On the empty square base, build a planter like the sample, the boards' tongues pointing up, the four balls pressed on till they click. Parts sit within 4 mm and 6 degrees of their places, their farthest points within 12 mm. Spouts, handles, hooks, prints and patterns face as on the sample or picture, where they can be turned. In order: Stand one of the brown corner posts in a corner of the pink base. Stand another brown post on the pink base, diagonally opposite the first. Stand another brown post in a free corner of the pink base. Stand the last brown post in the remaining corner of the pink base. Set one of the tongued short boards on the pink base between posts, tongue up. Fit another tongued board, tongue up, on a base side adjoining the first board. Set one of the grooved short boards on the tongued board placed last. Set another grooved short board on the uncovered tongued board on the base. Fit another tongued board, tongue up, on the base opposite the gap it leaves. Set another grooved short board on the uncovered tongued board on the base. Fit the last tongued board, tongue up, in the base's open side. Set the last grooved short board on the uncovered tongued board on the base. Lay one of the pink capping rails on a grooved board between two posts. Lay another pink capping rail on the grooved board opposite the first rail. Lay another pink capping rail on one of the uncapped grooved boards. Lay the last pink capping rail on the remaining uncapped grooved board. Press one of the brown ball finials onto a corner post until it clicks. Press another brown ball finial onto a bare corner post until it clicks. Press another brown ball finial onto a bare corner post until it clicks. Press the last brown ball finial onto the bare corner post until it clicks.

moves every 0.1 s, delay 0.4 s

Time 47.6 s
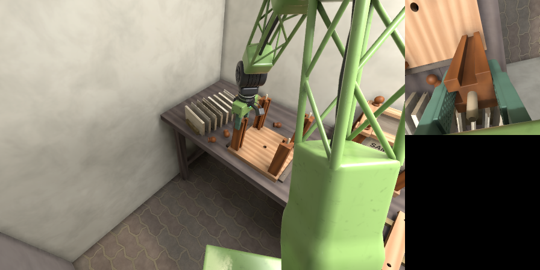C545 R541642399500600500433500426040e547485333

R500513499
R500510499
R500507499
R500504499
R500501499500499500518
hold
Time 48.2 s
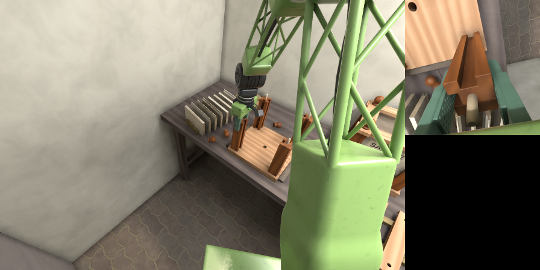C545 R541643399500600500433500426040e547485334

hold
hold
hold
hold
R500494500
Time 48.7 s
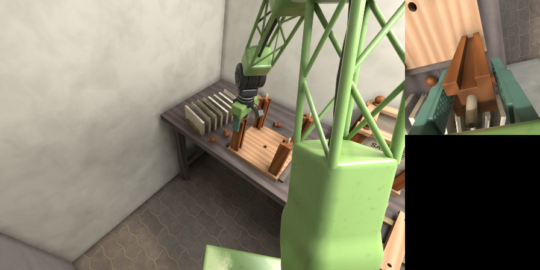C545 R541643399501600500433500425055e547485333

R500487499
R500475499
R499466501500500500497
R497464506500501500500
R494471514499502500493
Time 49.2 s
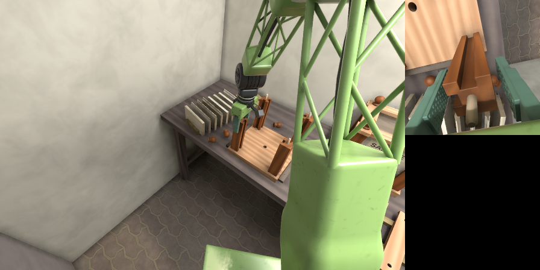C545 R541642399500600500433500425059e547485332

R489485526499503500500
R485499536500504500494
R482510541500505500500
R481515542501505500495
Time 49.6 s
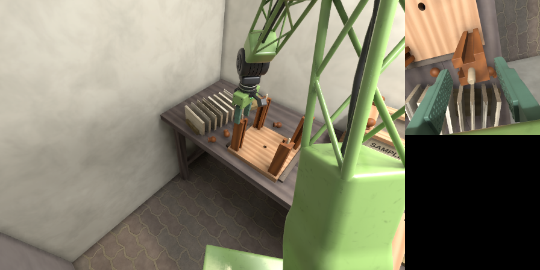C545 R541629400500600500433500426056e547480323

R481520542501505500500
R481523542500505500494
R481525542500505500500
R481525541501505500495
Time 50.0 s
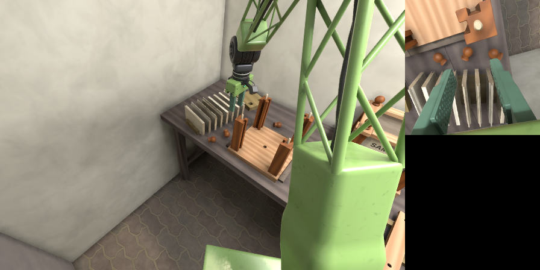C545 R535627414500600499429500430045e544484331

R482527541501505501500
R483528539501505501497
R485528535501505500500
R487526528501504500500
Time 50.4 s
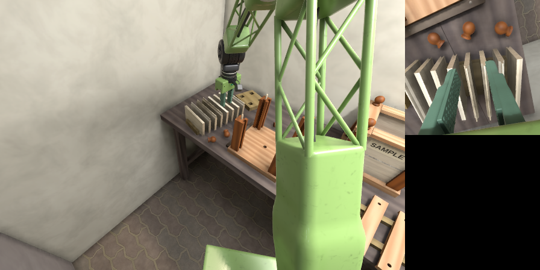C545 R526636432501600499424500435034e539495348

R492521517
R496515508
R499506503
hold
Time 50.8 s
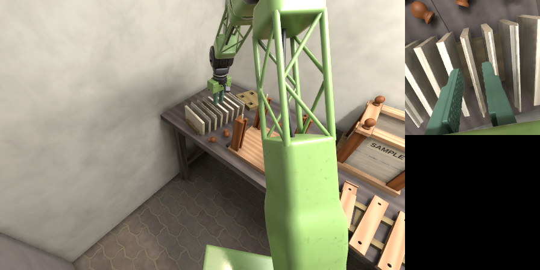C545 R519648448500600499419500441026e534507364

hold
hold
R500507500
R499514500
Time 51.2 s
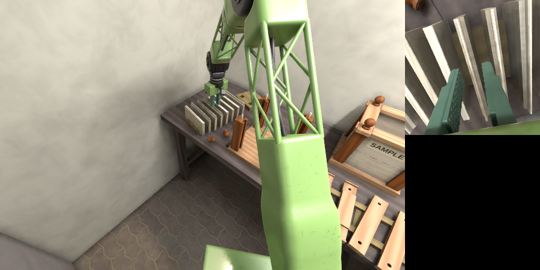C545 R516655453500600500418500443026e532513370

R499524500
R500530500
R501527500
R500519500
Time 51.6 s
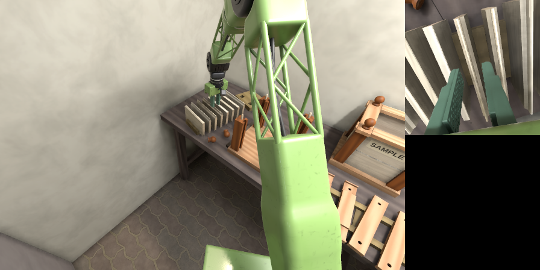C545 R516655453500600500418500443026e532513370

R500508499
hold
R500500500
R500500501500500500474
